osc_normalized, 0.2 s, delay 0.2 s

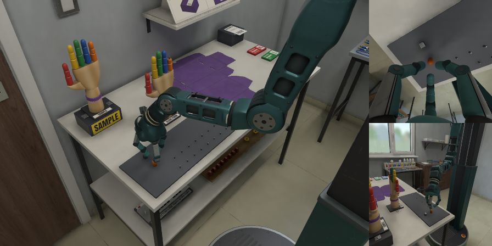R 427 184 67, 0 0 -100, -77 -63 0, 25, tips 0 -21 152, 18 10 152, -18 11 152. Base. Camera -147 542 790, 57 -49 -66, -66 -75 -1

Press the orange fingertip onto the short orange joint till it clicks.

[0.003, -0.002, -0.052, 0.000, 0.000, 0.000, 0.65, 0.000, 0.000, 0.000, 0.000, 0.000, 0.000, 0.000, 0.000, 0.000, 0.000, 0.000, 0.000]
